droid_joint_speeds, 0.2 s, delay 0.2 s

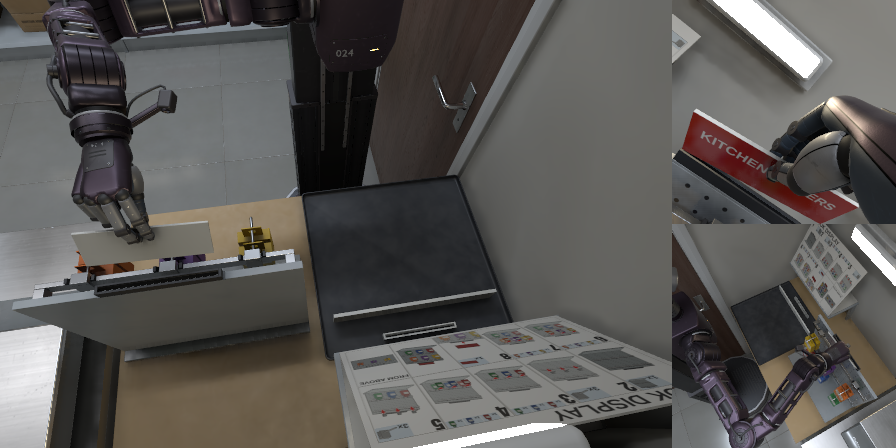R joints 120 90 -101 111 71 -44 31, 510 -387 1322, 50 7 -86, 87 -2 50, 0, tips 12 35 104, 20 45 105, 5 46 105, -8 35 47, -18 35 43. Torso joints 829. Base. Camera 770 -207 1768, -44 13 -89, 20 98 4

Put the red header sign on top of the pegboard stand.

[0.00, 0.00, 0.00, -0.01, 0.00, 0.00, 0.00, 1.00, 0.000, 0.000, 0.000, 0.000, 0.000, 0.000, 0.000, 0.000, 0.000, 0.000, 0.000, 0.000, 0.000, 0.000, 0.000, 0.000, 0.000, 0.000, 0.00]
